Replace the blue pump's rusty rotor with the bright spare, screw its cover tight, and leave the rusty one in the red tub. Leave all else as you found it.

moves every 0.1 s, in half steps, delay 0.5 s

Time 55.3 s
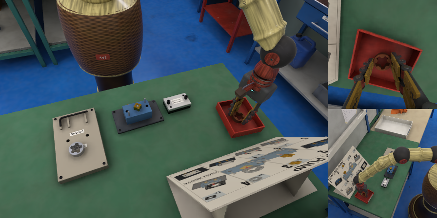C553 R581649356500600500442500581042e516514409

hold
R497496502
hold
hold
hold
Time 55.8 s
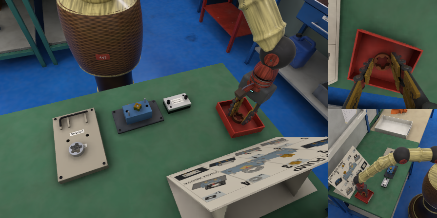C553 R581649356500600500442500581042e516515409

hold
hold
hold
R497488502
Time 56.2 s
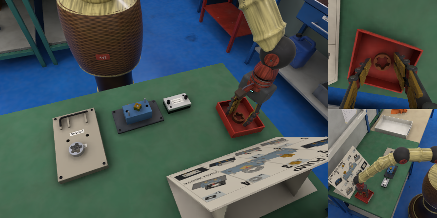C553 R581649356500600500442500581058e516515409

R497476502
R497454502
R491438501
R476430496500502500500
R457434491500504500500
R434442484500506500500
R415452479501506502506
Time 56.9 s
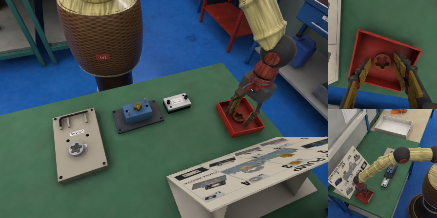C553 R581648356500600500442500581058e515514410

R401470475501504502500
R397482473500504500500
R393494473
R393496473501502502500
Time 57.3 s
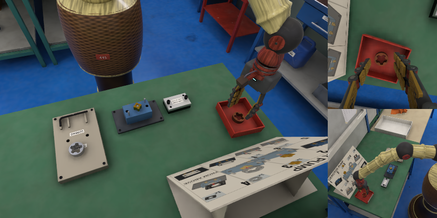C553 R577635355500600499443501582058e510504411

R391496474501504502500
R391496474
R390496473
R392496472499504503500
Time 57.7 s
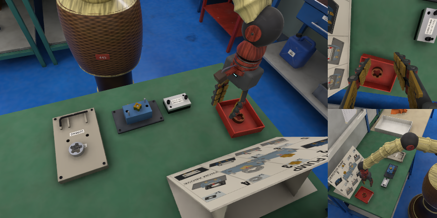C553 R558629349501600500446501584058e499494410

R390496473
R392496472498504501500
R391496474
R393496473501502502500
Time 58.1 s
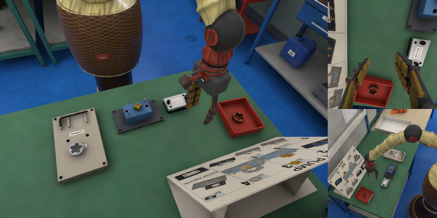C553 R533629343501600500448500585064e485488406

R391496474501504502500
R392498472
R392496472498504501500
R390496473
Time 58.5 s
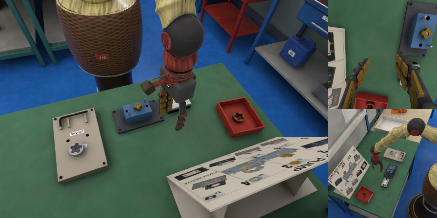C553 R511629337501600500450501587064e474485403

R391496474499502503500
R391498474499504503500
R393502473
R395506472498504501500
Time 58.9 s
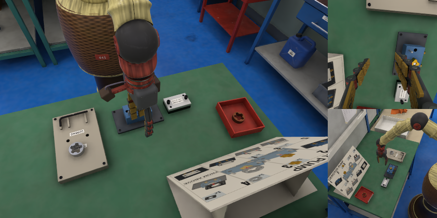C553 R489629330501600500452500587064e462484399

R401512475500506500500
R409514477
R432514485499504503500
R457510491
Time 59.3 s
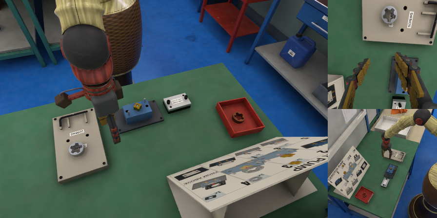C553 R470629325501600500453500588064e454484397

R481502495
hold
hold
hold
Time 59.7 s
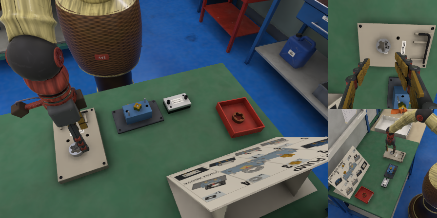C553 R448632319501600501456500590064e442488392

hold
hold
R499504503
R501514502500502500500
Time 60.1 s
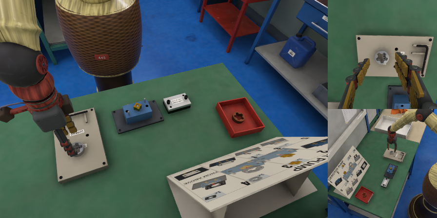C553 R444633318500600500457500590064e441488392

R501526502
R503534501
R501534502
R499530503499500498460
R499520503499500498460
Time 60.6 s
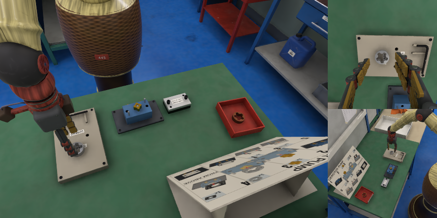C553 R444634318500600500457500590064e441489391

R498510501500500500460
R498502501
hold
R499498503500500500460
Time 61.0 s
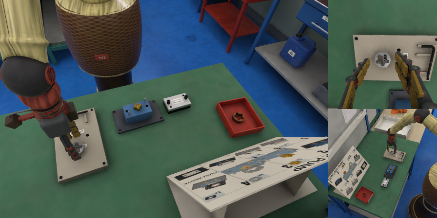C553 R445640318500600500458500591064e442493388

R499498503499500498460
R499498503499500498460
R498498501500500500490
R498498501500500500490
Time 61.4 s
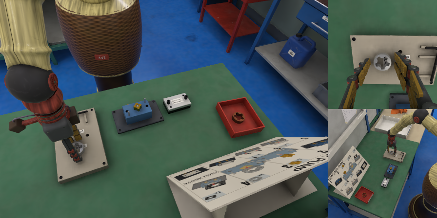C553 R445644318500600501458500591057e442495387

R498498501498500501490
hold
R498498504500500500500
hold
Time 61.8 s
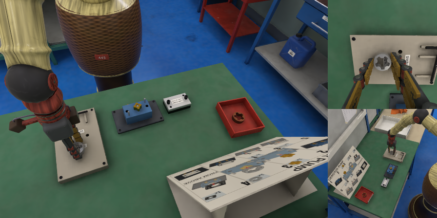C553 R445644318501600500458500591042e442495387

hold
R499490503
R500482504
R508464509
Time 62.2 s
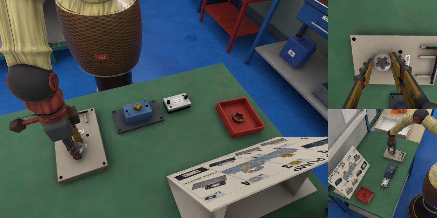C553 R445644318500600500458500591042e442495387

R520452518
R539440535500502500500
R554440551
R567446560500504500500
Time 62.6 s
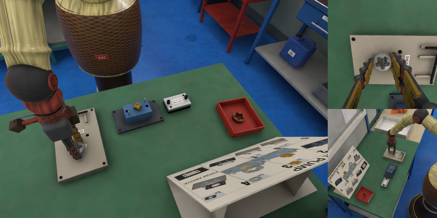C553 R445644318500600500458500591042e441495387

R571460564
R575478567502502499500
R575492567502502499500
R577500570
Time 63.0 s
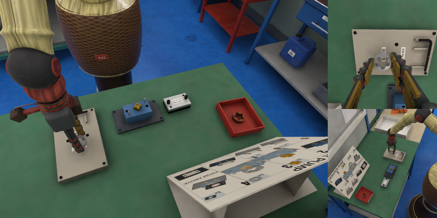C553 R449636321500600500458500591042e444488392

R580502571502502499500
R577504570501504497500
R570506565
R550510549
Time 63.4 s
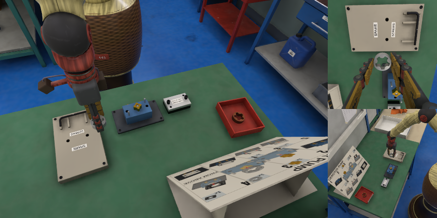C553 R466627336499600499460500592042e453478405

R532512530
R513512513
R500508504502500499500
R497502502
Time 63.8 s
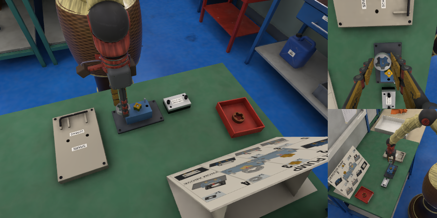C553 R482629350499600499463501593042e461476411

hold
hold
hold
R498500501500502500500
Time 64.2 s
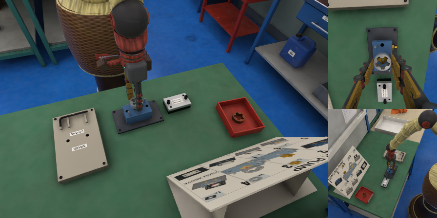C553 R488632355500600500463500593042e464477411

R498504501
R498508501
R497508502
R497506502
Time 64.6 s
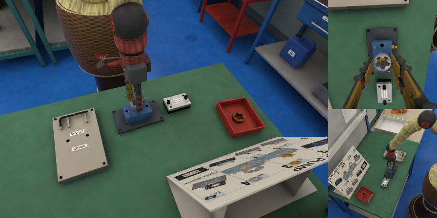C553 R488632356500600500463500593042e464477411

R497504502
R498500501
hold
hold
